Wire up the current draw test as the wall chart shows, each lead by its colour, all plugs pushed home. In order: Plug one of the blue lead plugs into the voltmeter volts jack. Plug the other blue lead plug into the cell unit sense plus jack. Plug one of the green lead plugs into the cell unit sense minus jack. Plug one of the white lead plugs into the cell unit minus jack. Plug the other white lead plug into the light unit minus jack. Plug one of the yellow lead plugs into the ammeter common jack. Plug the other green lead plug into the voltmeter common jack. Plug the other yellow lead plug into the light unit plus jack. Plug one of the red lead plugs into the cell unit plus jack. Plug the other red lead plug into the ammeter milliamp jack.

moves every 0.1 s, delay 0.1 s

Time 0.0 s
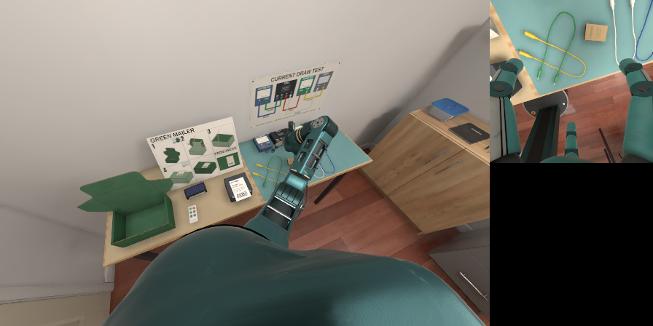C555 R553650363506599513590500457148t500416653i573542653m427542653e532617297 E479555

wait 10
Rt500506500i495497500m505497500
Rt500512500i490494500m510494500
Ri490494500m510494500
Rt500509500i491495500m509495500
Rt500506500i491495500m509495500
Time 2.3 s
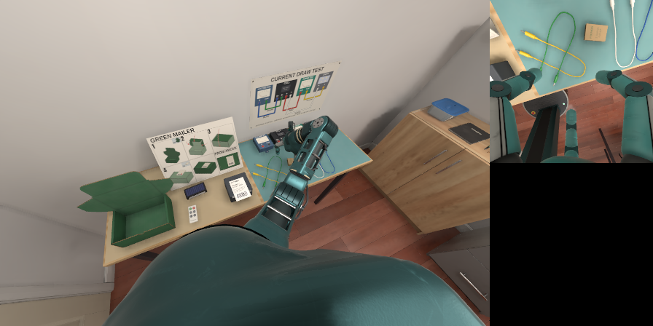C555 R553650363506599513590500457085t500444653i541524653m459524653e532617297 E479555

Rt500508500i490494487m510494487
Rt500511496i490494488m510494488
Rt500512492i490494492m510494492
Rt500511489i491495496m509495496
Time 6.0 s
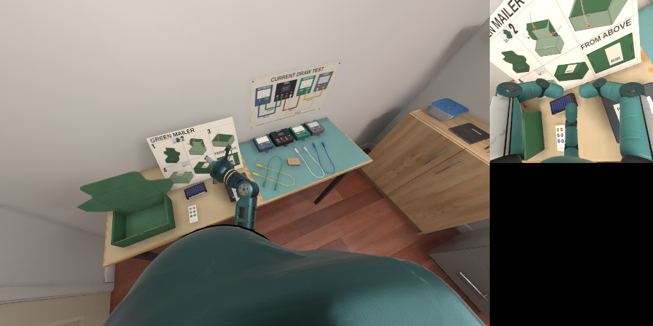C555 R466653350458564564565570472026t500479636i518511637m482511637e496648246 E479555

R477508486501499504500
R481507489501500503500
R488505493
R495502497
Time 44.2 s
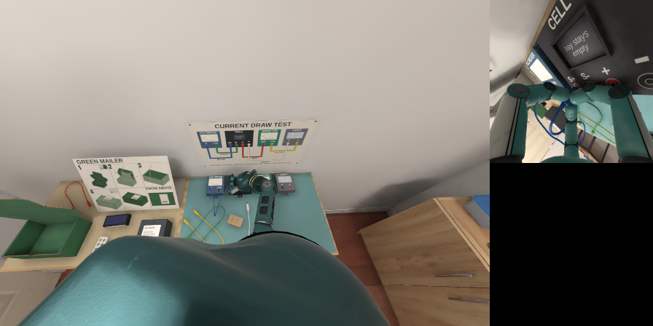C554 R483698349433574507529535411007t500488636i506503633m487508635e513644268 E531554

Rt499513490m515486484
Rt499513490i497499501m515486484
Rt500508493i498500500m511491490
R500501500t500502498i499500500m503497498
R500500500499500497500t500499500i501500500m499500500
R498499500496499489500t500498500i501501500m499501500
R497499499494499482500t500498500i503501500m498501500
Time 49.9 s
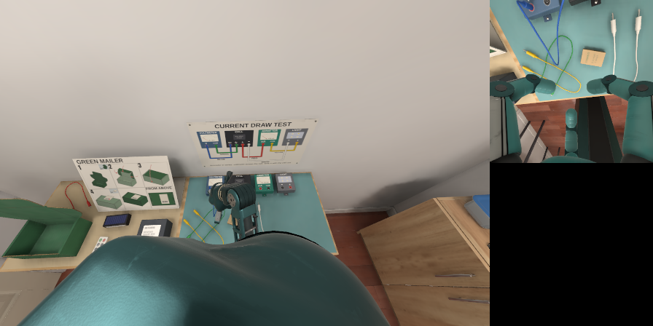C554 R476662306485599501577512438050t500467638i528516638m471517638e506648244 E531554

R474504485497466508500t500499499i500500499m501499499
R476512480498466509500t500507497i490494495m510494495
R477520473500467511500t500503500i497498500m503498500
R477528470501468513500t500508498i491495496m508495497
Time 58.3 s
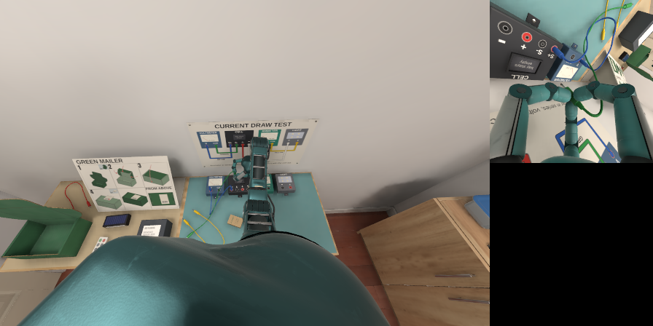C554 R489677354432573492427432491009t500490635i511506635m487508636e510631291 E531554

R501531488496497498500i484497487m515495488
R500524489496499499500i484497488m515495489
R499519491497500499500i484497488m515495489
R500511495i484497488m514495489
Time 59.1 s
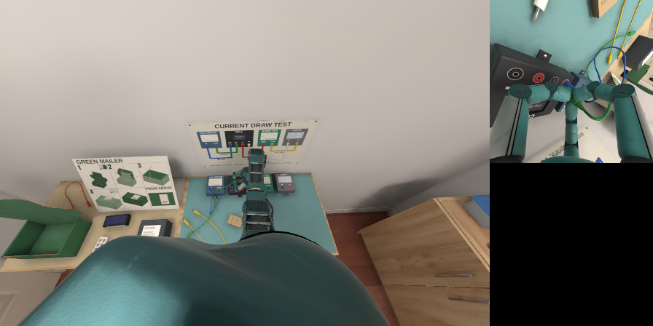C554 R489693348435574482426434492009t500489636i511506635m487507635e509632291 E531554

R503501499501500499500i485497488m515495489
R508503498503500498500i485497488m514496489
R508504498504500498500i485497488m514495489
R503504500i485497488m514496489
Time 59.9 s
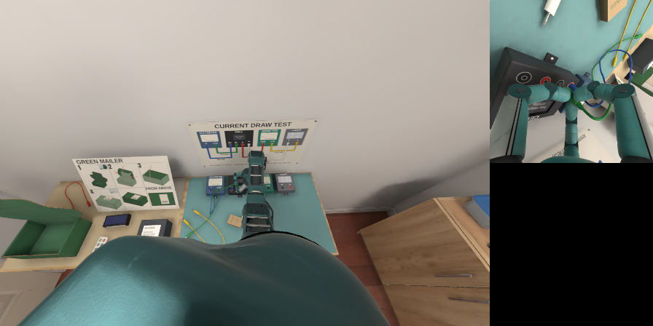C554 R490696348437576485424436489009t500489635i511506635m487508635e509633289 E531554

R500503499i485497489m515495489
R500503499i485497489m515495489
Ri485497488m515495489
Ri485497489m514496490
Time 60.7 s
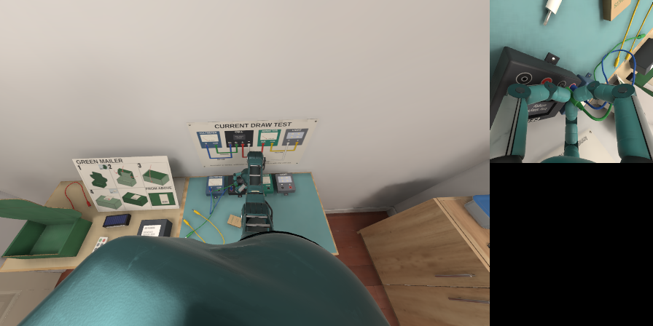C554 R490697348438577485424436489009t500489635i511506635m487507635e509633289 E531554

R501505499i481495485m518493485
R500506499i481495485m518493486
R500507499i481495485m518493486
R500506500i481495485m518493486
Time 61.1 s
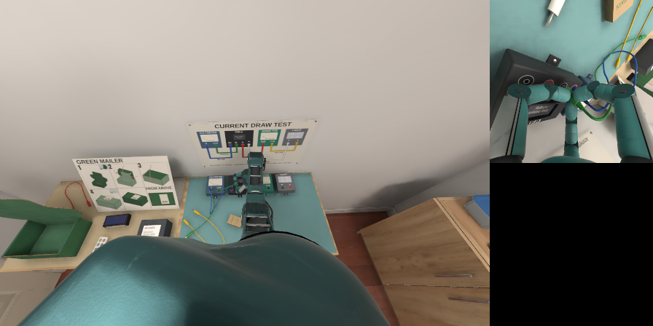C554 R490698348438577485424436489009t500489635i511506635m487507635e509633290 E531554

Ri481495485m518493485
Ri481495485m518493486
Ri481495485m518493486
Ri481495485m518493486
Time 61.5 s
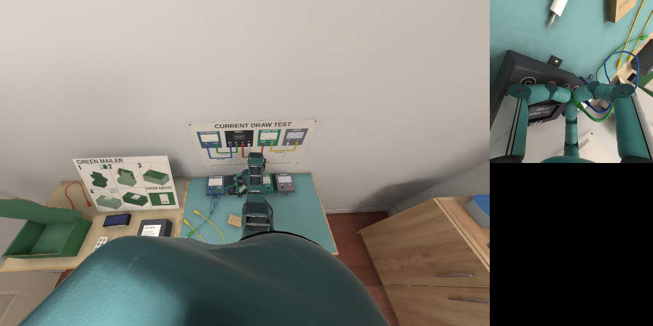C554 R490699349438577485424436489009t500490635i511506635m487507635e509632290 E531554

Ri481495485m518493486
Rt500504499i481495485m518493486
R499503499t500502499i489497492m511496492
R500501500t500501500i499500500m501499500
R499500500501499496500t500499500i501500500m499500500
R498499500504499486500t500498500i501501500m499501500
R496499499507500477500t500496500i502501500m498501500
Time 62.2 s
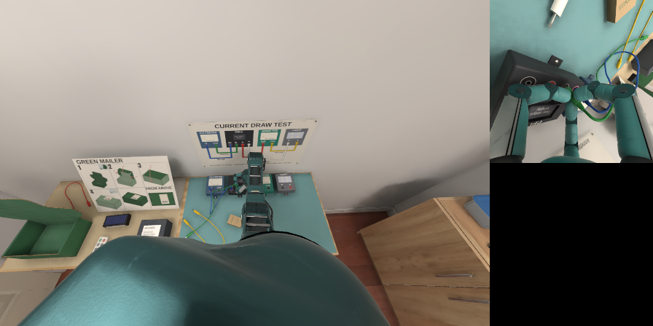C554 R490698348442580486421440488010t500490635i512507635m486508635e507634288 E531554

R494498499508500473500i502501500m498501500
R495498500507499478500t500503502i501501501m499501501
R497498501504499488500t500503502
Rt500500501i499499500m501499500
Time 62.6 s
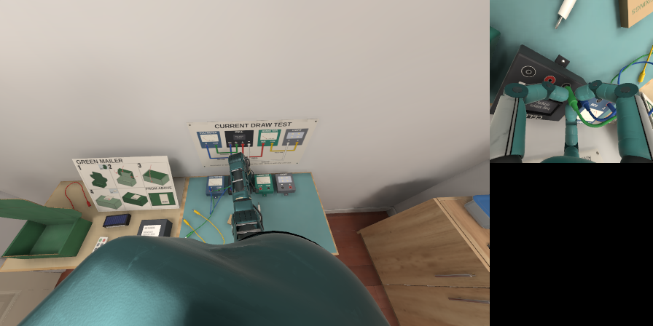C554 R490698348469595494407468483015t500487635i513508636m485509635e501636284 E531554

Rt500504495i491495494m509495494
Rt500510490i484490486m517490487
R499500500t500515487i479488480m521488481
R499501500i481489483m518489484
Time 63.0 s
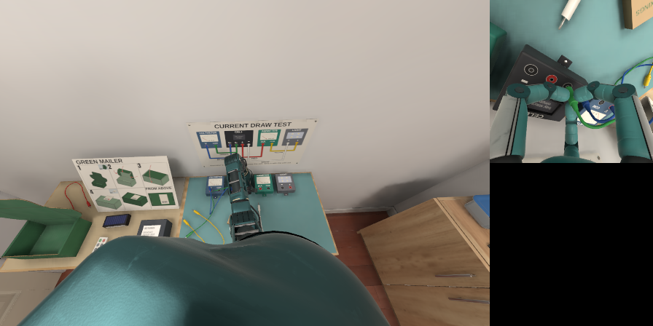C554 R489698348472596495406471483009t500488635i510506634m488507634e499636283 E531554

R499505500
R499509500
R498512499
R498513499
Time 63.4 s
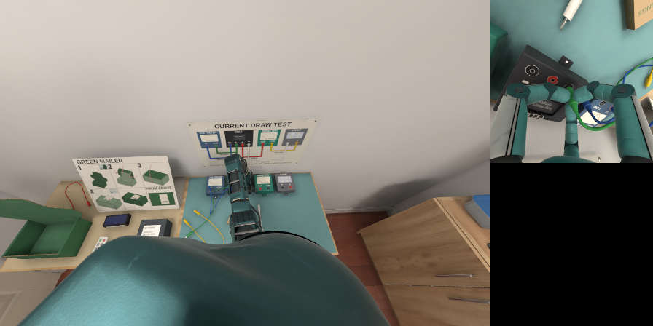C554 R490699349472596495406471482008t500489634i510506634m488507633e499636284 E531554

R498514499
R498511500
hold
R498509500
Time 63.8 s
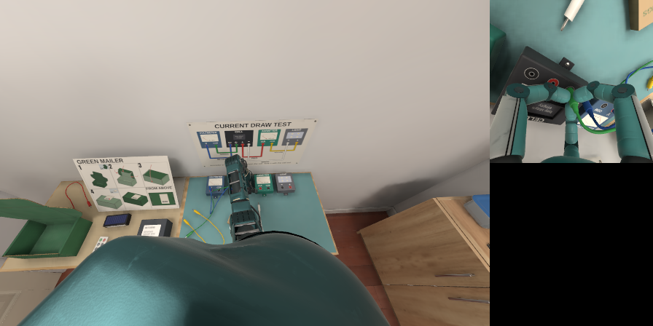C554 R490701350472596496406472482008t500489633i510506634m488507633e500636285 E531554

R498504500
R498501500
R498499500
R498498500
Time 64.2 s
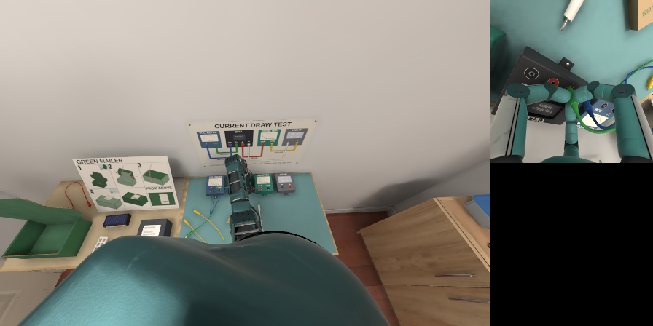C554 R490700349472596495406471483008t500489633i510506634m488507633e500636284 E531554

hold
R498498500
Ri481489481m519489483
hold
R498500500
R498503500
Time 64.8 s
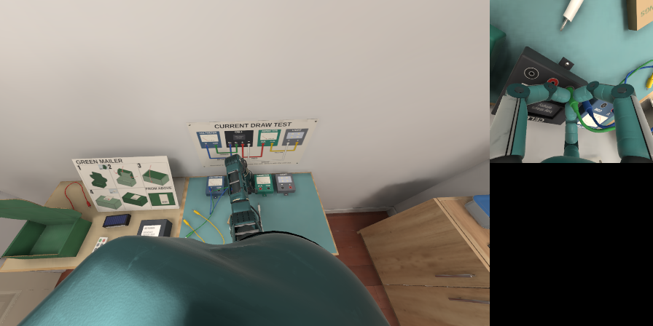C554 R490700348472596494406471483008t500489634i510506635m488507634e500636283 E531554

R498506500
R498509500
R498510500
hold
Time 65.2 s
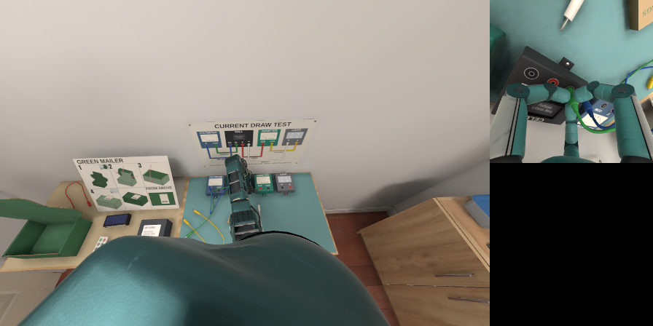C554 R490701350472596495406472482008t500489633i510506634m488507633e500636285 E531554

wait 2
R498505500
R498501499
R498500499
hold
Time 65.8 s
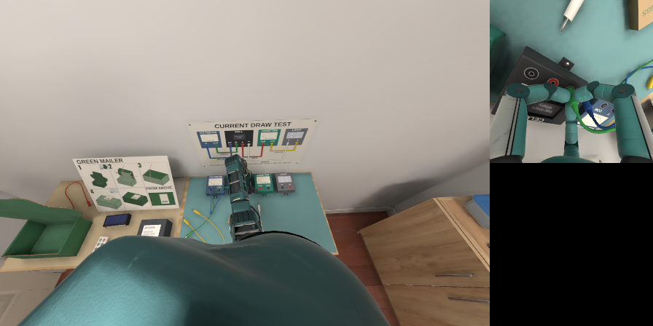C554 R490700349472596495406472483008t500489633i510506634m488507633e500636284 E531554

hold
Rt500511492i485491487m515492488
Rt500504497i494497496m506497496
Rt500499500i500500501m500500501
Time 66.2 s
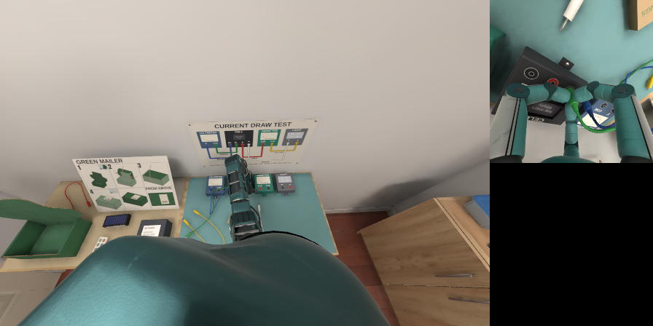C554 R490700348472596495406471483009t500488634i510506634m488507634e500636283 E531554

Rt500498500i501501500m499500500
R498499500t500500499i500500499
R499487500t500499500i500500499
R500471502t500497500i503502500m497502500
R501457508503499500500t500488501i511506501m490506501
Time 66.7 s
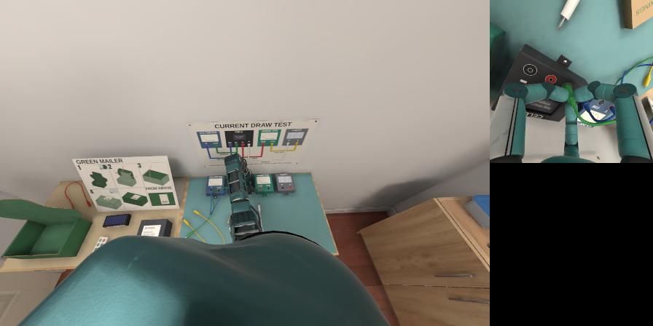C554 R489697348472596495406471483011t500486634i511506634m487507634e500636283 E531554

R502448515506498499500t500483502i515509502m486508502
R503442520509499500500t500484504i516509504m486508505
R504441522512501501500t500490503i510506503m491505503
R506447515516507505500
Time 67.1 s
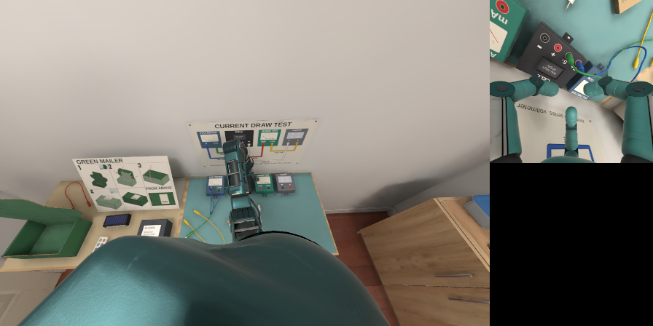C554 R490675355472596504406473479044t500469637i526515637m474515637e500635286 E531554

R507460504518513511500
R507482492515519516500
R506503484511523518500
R504515481507526519500
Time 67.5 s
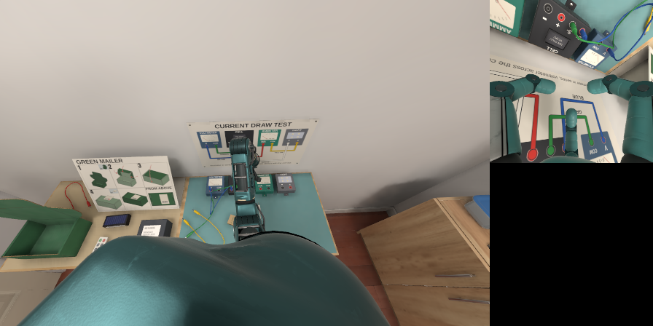C554 R493662356460584536409459495051t500467638i529517638m471517638e504640278 E531554

R503518483504527519500t500503498i498499498m503499498
R502515488502528519500t500509498i493496498m507496498
R502512493500528518500t500512499i490494499m510494499
R503508498499528516500t500503498i494497497m505497497
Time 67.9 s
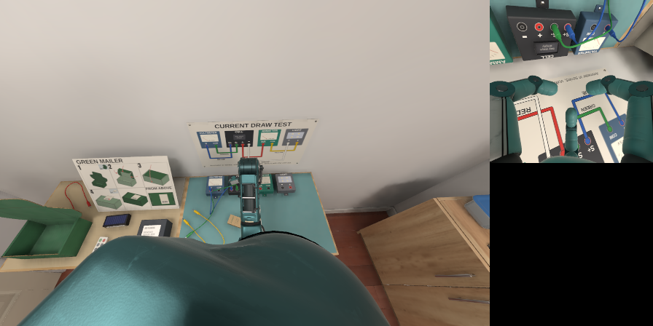C554 R493667351457572554424439522042t500472636i526515637m475515637e506644266 E531554

R504506502498529515500t500504500i499499500m501499500
R504503502498529515500t500502500i497498500m503498500
R504503500498529516500t500507498i492495497m508495497
R504503496498529516500t500500501i499499501m501500501
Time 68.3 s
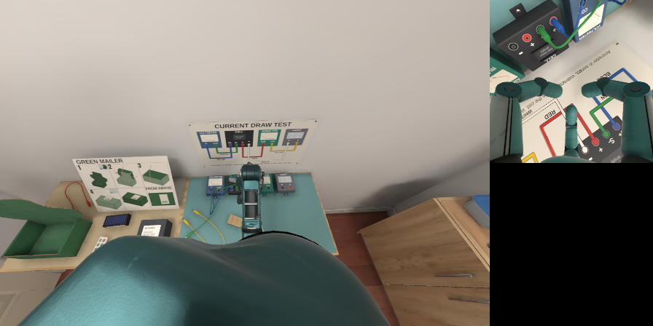C554 R495669351468565569455426549030t500478636i521512636m479512636e507646261 E531554

R504503492498529516500t500501500i497498499m503498499
R504503490498528517500t500507497i491495495m509495495
R503504489497528517500t500500499i498499500m502499500
R503506489497528517500t500499501i503501502m498501502
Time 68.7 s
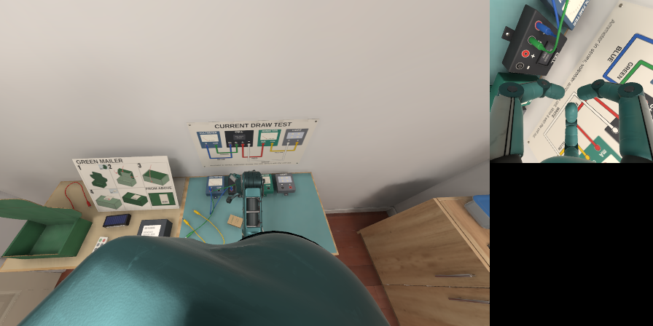C554 R497670349483561577497421562016t500483634i513508633m486508633e507647255 E531554

R501507490496528517500
R501507493496528517500t500498502
R502506494495528517500
R503504493495528517500
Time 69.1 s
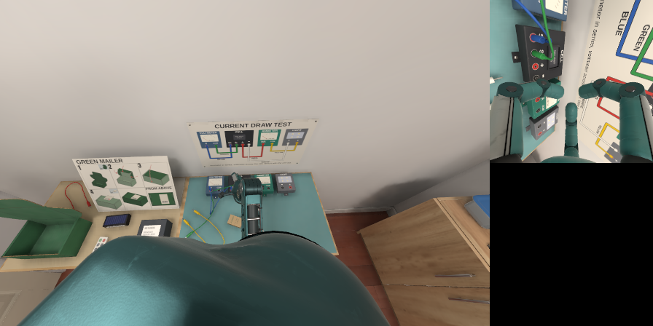C554 R498673345500564577541430558025t500479636i518510636m483510636e507648250 E531554

R505501492494528516500
R506498489494528516500
R507498487493528516500
R506504484492528516500
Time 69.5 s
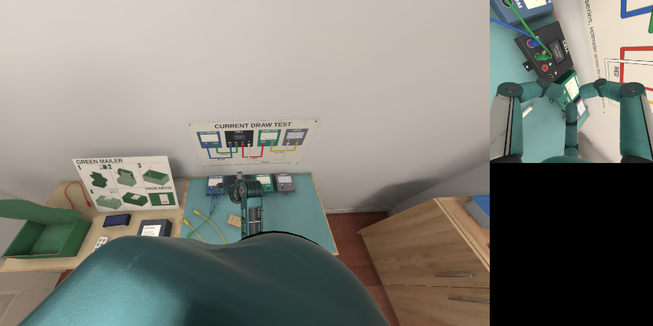C554 R501673340515573567579451536025t500479637i518511636m482510636e507648247 E531554

R505512484492526515500
R503528487493522513500
R501542490494518511500
R501547492496512508500
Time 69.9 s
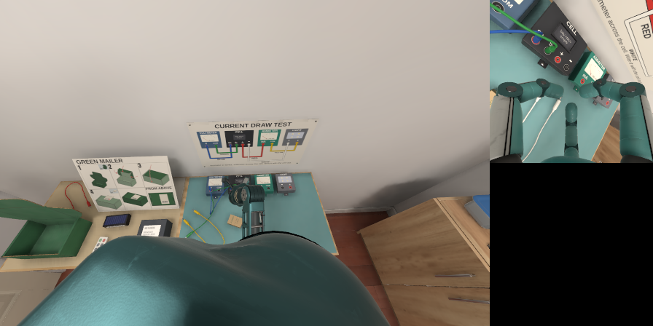C554 R502682335520582554594468513025t500479637i518511636m482510636e507648244 E531554

R501544493498507504500
R502539494499503501500
R502533494499502500500
R502526494
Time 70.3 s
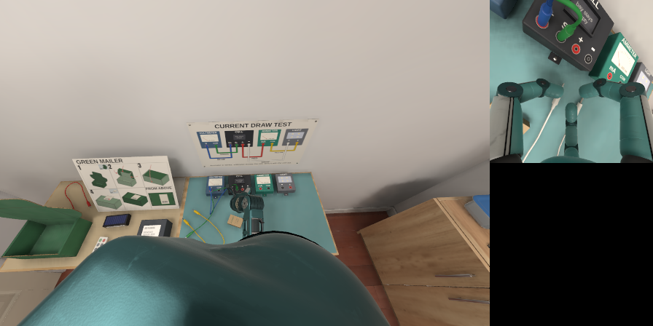C554 R503699332521585549596474505025t500479637i518511636m482510636e507648239 E531554

R501520494
R501511497
R500504499
hold
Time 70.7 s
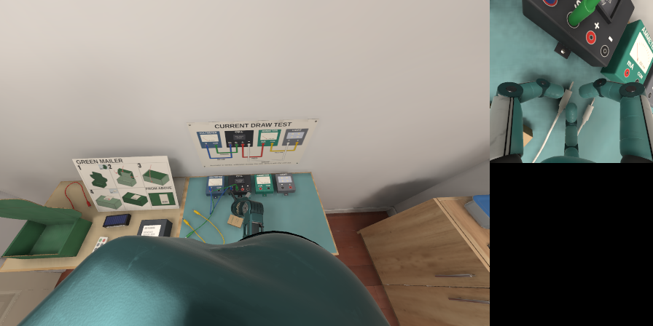C554 R503707330521585548596474504025t500479637i518511636m482510636e507648237 E531554

R500500500
R501500499
R504503496500501500500
R507506494500502500500
R506509495500502500500
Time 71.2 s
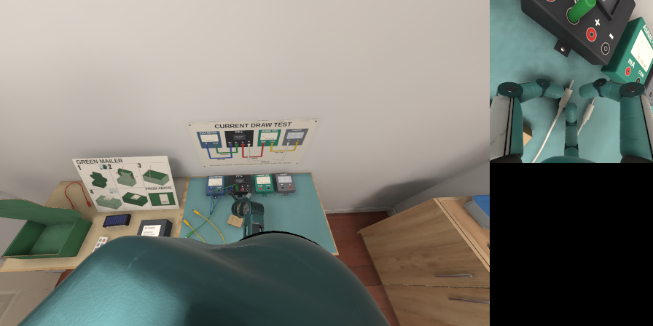C554 R505708328521585548596474503025t500479637i518511636m482510636e507648236 E531554

R503510498
R500509500
R500508500
R500508500t500503500i498499500m502499500
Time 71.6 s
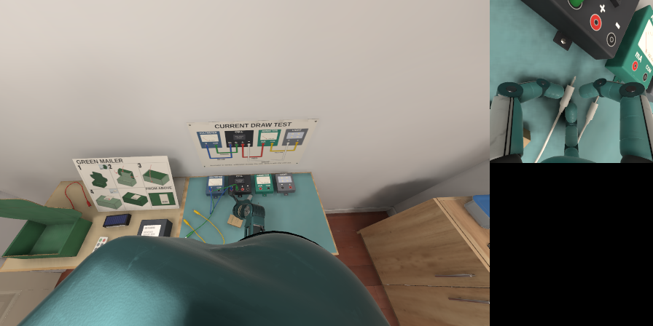C554 R506710328522585548596474502025t500479636i518511636m482510636e507648236 E531554

Rt500505500i496498500m503498501
hold
Rt500504500i496497500m503498501
Rt500504501i496497500m503498501
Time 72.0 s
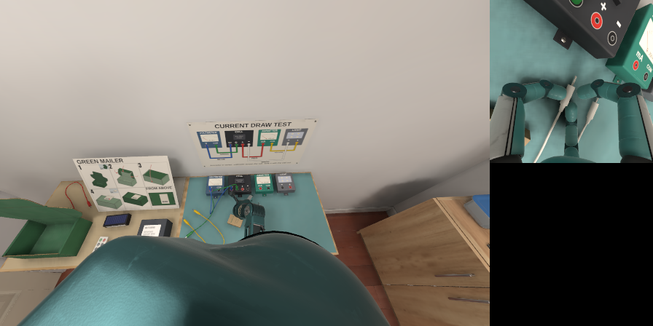C554 R506710329522585547596473502018t500484636i515508636m484509636e506648237 E531554

Ri496497500
Rt500498500i496497500m499500500
Rt500501498i497499498m502499498
R499507501t500503497i496498497m504498497
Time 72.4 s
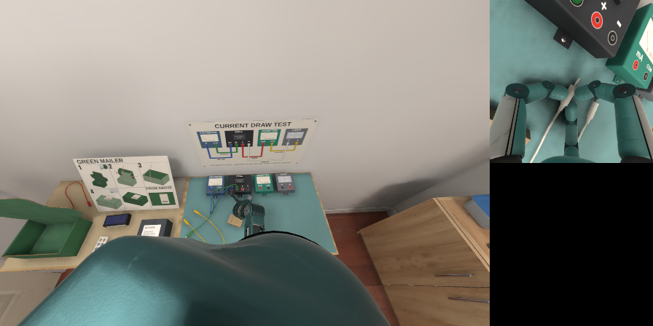C554 R506710329523585548596473502015t500485637i512507636m485509636e507648237 E531554

R499505500
R499502500
R499499500
R499497500t500504498m504498499
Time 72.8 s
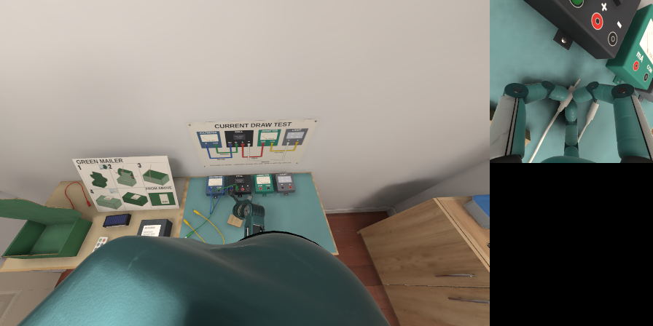C554 R506710328522585548596473502011t500486636i509505634m486508634e506648236 E531554

R500493500t500504497i498499499m504497498
R500489500t500505497i497498499m505497497
R500485500t500506496m506496496
R500484500i497498499m507495496
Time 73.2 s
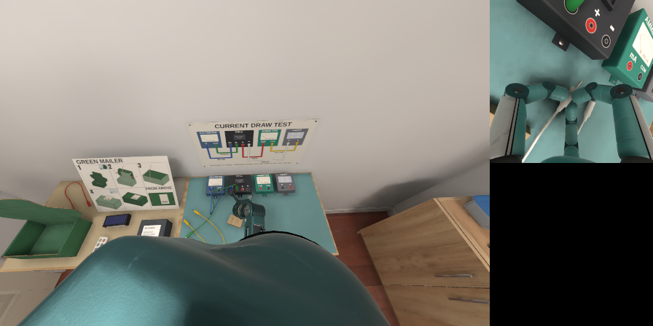C554 R506707328522585548596474502009t500487636i508504633m486508635e507648235 E531554

R500489500t500507495m508495495
Rm508495495
hold
hold
R499486503i499499501m508494494
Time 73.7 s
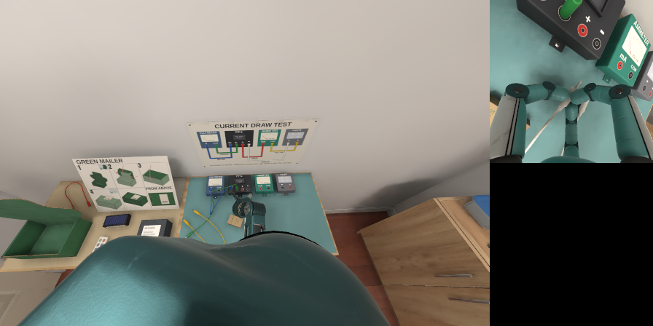C554 R506703328522585548596474502008t500487636i506504633m487508635e507648235 E531554

R498470506500500501500m508494494
R498455508499501503500t500508494m509493493
R499448507497504506500m508493493
R499453510494508513500m508493493
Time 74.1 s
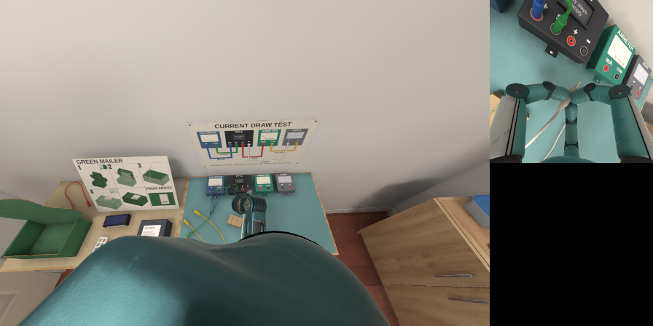C554 R505693330520585548597476502008t500487636i506504633m487508635e507648237 E531554

R500465513490513519500t500509493i498498500m510492492
R501481512488517523500t500510492i497498499m511491491
R501494509488518524500t500509493i498499500m509492492
R502499503487519524500t500508494i500499501m508492493
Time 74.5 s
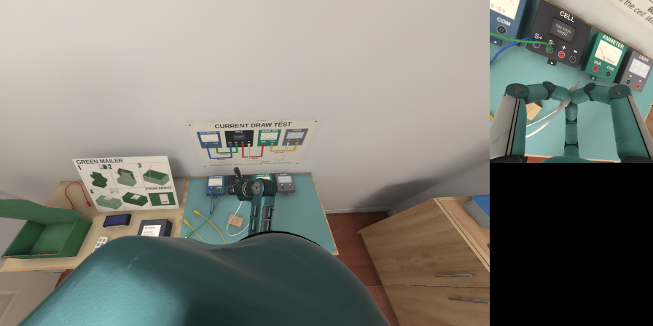C554 R504678334502595532599503483007t500487636i506504634m487508635e509647252 E531554

R502497499487520522500m508492492
R502497500485519522500i501500502m508492493
R502500502484518523500i500499501m508492492
R503504499486518523500i501500502m508492493
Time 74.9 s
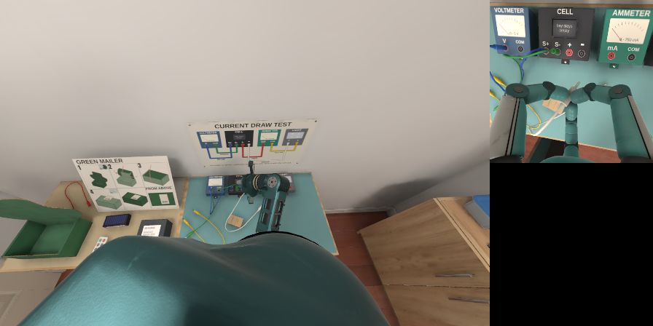C554 R504677334481596518587525458008t500487636i507504634m487508635e512646257 E531554

R504507494488518523500t500509493i500499501m508492492
R504509492490519523500i499499500m509491491
R504508496490520522500t500508493i500500501m508492492
R504504514487515518500m508492492
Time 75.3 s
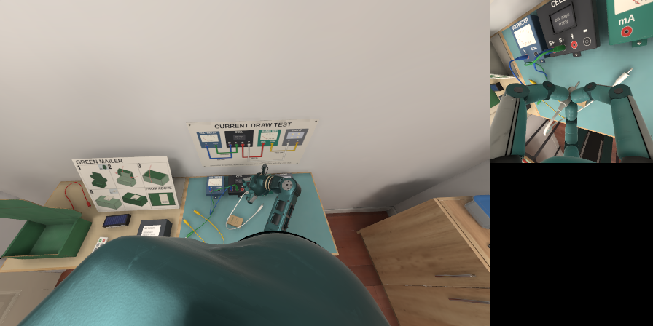C554 R505679332452587509561541432008t500487636i507504635m487508635e514646256 E531554

R504501533483509514500m508492492
R503505543483503509500t500509493i500499501m508491492
R500514541485500505500t500510492i499498500m509490490
R498521526491499502500i497498499m510490490
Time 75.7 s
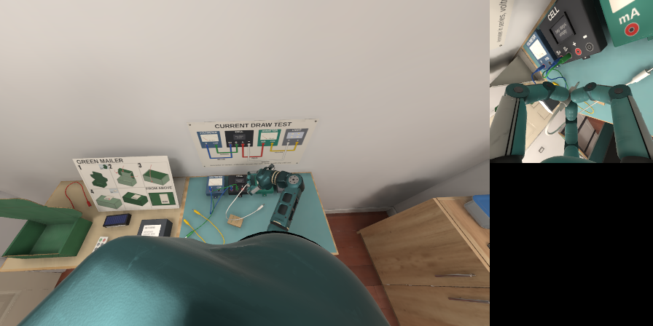C554 R506680343435576500540535415008t500487636i507504635m487508635e521642269 E531554

R498526512495499500500t500511491i497497498m511489489
R498526501m511489489
R499521498i497497499m511489489
R500513498t500509492i500499500m509490490
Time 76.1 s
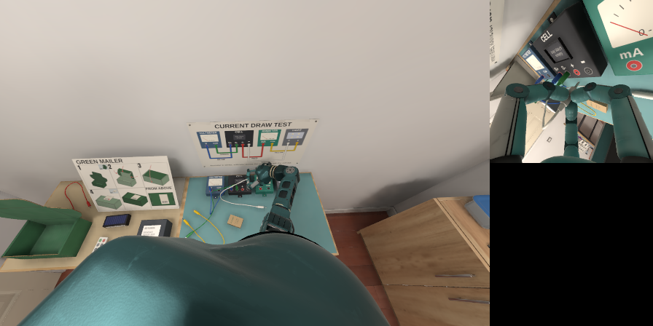C554 R505690350433574491541527413008t500487636i507504635m487508635e525636281 E531554

Rt500508494i501500501m508491492
Rt500508493i501500501m508491492
Rt500509493i501500501m508491492
Ri501500501m508491492
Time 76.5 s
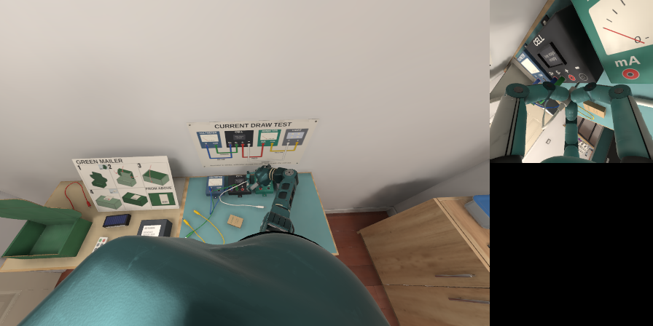C554 R505693349434574492541527413008t500487636i508504635m487508635e525636281 E531554

R503503502500500499500i500499501m508491492
R506507504499500498500i500499500m508491492
R505507503i500499500m508491492
R500505500i500499500m508491492
